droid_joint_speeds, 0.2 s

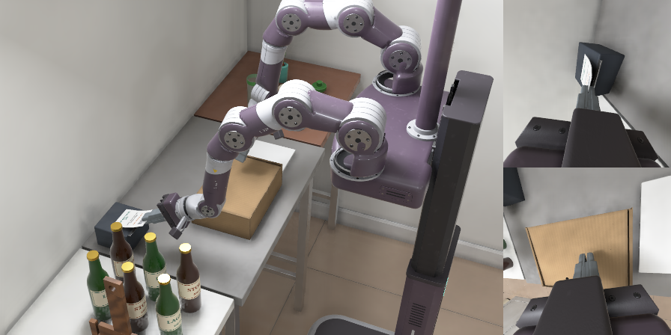R joints -12 55 28 87 -58 -14 68, 478 -55 146, 24 26 -94, 7 -97 -25, 2. L joints 8 78 34 57 -1 -51 -94, 625 269 113, 87 12 -48, -48 0 -88, 0. Torso joints 979. Base. Camera -204 1431 1443, 31 -71 -63, -92 -40 0

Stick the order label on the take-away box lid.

[0.00, 0.01, -0.02, 0.00, -0.02, 0.00, 0.02, 0.93, 0.17, -0.72, 0.34, 0.64, -0.55, -0.27, 0.07, 1.00, 0.000, 0.000, 0.000, 0.00]
